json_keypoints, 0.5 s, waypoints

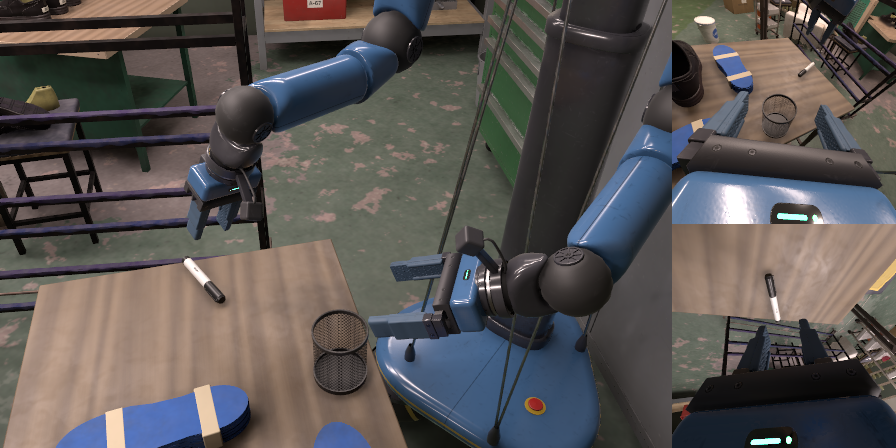R 568 -309 168, 12 -37 -92, 97 -14 18, 42. L 537 14 188, 32 -86 -41, -94 -35 0, 94. Camera 986 296 728, -60 -50 -62, -63 77 -1
{"right": {"points": [553.5, -264.9, 278.1, 537.4, -305.0, 161.9, 597.9, -313.9, 173.3]}, "left": {"points": [498.8, 117.2, 237.4, 483.3, -5.3, 188.4, 590.2, 34.1, 188.5]}}

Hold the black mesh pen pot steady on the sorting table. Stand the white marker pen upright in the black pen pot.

{"right": {"points": [553.3, -264.2, 188.1, 537.3, -304.3, 71.9, 597.8, -313.2, 83.3]}, "left": {"points": [499.0, 117.6, 147.8, 483.5, -4.9, 98.8, 590.4, 34.6, 98.9]}}
